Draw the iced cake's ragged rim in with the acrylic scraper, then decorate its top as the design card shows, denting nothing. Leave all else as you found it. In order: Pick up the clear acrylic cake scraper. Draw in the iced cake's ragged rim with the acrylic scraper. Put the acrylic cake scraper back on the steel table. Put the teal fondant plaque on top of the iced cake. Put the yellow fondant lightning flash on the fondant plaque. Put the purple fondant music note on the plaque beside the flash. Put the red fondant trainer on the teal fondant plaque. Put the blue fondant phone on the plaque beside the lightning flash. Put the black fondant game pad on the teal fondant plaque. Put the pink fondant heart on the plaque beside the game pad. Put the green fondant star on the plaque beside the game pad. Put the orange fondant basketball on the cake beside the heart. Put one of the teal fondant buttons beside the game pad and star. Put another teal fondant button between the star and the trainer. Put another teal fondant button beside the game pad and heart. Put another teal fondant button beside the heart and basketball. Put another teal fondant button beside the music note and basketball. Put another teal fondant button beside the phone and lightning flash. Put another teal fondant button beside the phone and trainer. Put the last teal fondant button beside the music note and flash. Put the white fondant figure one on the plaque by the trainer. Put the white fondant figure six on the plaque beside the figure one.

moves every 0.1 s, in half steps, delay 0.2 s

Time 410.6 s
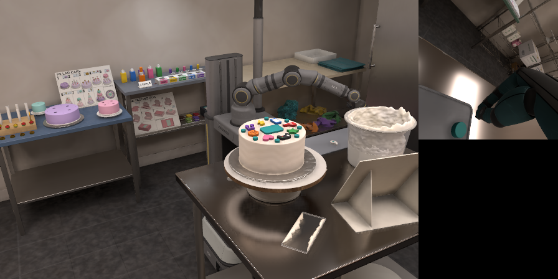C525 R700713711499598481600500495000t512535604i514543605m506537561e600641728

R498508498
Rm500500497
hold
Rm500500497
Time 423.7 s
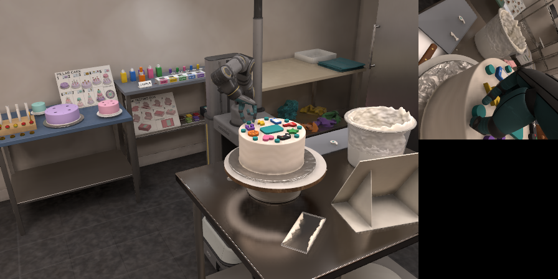C525 R536655627503598481599500516013t514522604i513558606m505536558e538617701

R509466502m500500502
R534452508502498500500m500500502
R566450516504496501500m500501501
R605460524508494500500m500501501
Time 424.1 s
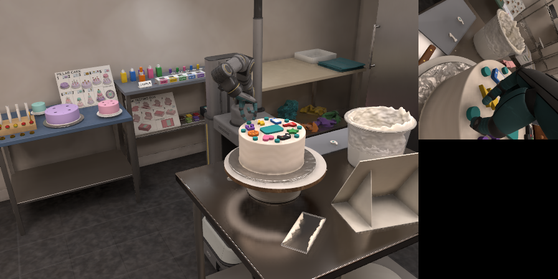C525 R537651627503598481599500516012t513522604i513558606m506535560e538617701

R630476531511494502500
R646488537513492502500m500501501
R650496538513492504500
R649502540513492502500
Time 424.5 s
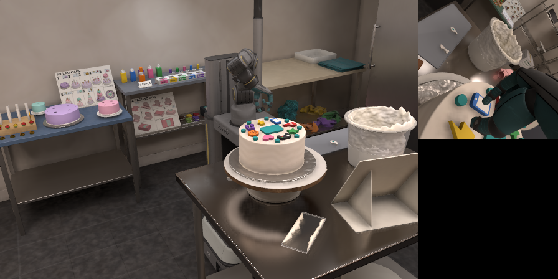C525 R556645632502599486598500519013t513522604i513558606m506536561e543613704

R643514543513492502500
R630540550513492502500e544492526
R615568555513492504500
R593596559515492503500
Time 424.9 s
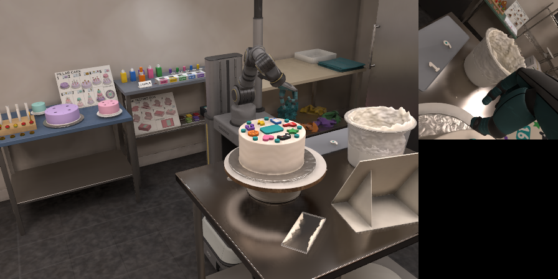C525 R582646639501600494597500524013t513522604i513558606m506537562e551611709

R575612561513492504500
R565620563513492504500
R563624563513492504500
R563624563513492504500
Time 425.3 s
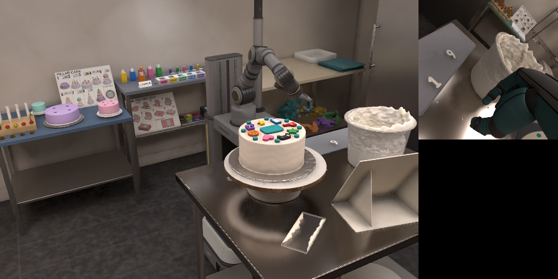C525 R598663650499600502596500529013t513522604i513558606m506537562e557610714

R563622561513492504500
R561618561511492504500
R558612558511492504500
R551602551509494504500
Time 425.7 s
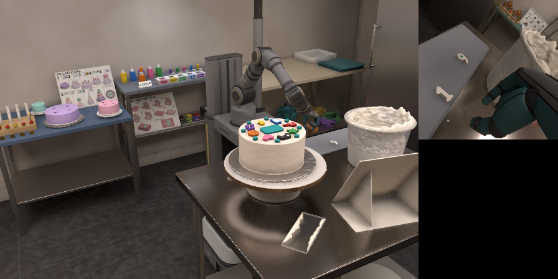C525 R610685661496599510594500534013t513522604i513558606m506537562e562611714

R543586544509494502500e540530486
R533568534506496501500
R526552528506496501500
R515530515
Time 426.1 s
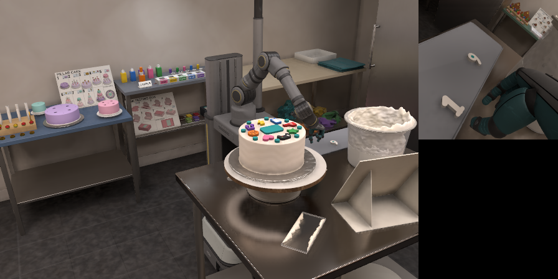C525 R619703670493598516593500537013t513522604i513558606m506537562e569616710

hold
R500502500
hold
hold
